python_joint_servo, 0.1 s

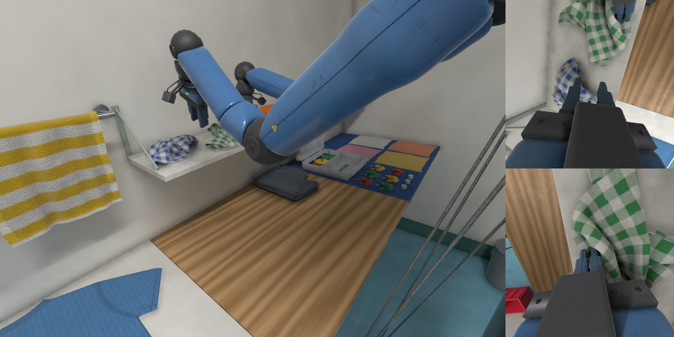R joints -12 51 60 8 -107 -80, 686 -57 1154, 3 14 -99, 100 8 4, 8. L joints -4 44 89 16 -107 -81, 701 111 1255, 39 -29 -87, -91 0 -41, 33. Torso joints 837. Base. Camera 69 543 1408, 63 -66 -41, -74 -67 -6
right.servo_j([-0.207, 0.883, 1.042, 0.141, -1.868, -1.400])
right.gripper.move(0.008)
left.servo_j([-0.076, 0.760, 1.550, 0.271, -1.861, -1.418])
left.gripper.move(0.033)
torso.move(0.837)
base.move(0.000, 0.000, 0.000)

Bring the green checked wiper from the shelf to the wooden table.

right.servo_j([-0.196, 0.874, 1.068, 0.154, -1.873, -1.393])
left.servo_j([-0.077, 0.761, 1.549, 0.271, -1.861, -1.418])
